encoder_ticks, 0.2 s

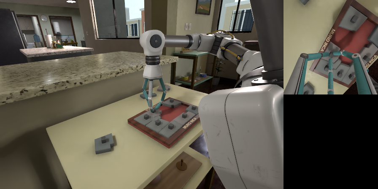R joints 127 43 -91 112 -77 94 62, 525 -98 789, 0 0 -100, -99 -14 0, 19, tips 0 -13 198, 15 8 199, -15 8 199. Torso joints 94. Base. Camera 82 280 1104, 75 -53 -39, -59 -80 -4
3497,2535,1008,3322,1173,3116,2749,19,0,-13,198,15,8,199,-15,8,199,94,0,0,2048

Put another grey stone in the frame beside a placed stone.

3516,2488,1017,3302,1195,3127,2805,25,0,-19,198,19,10,199,-20,11,199,94,0,0,2048
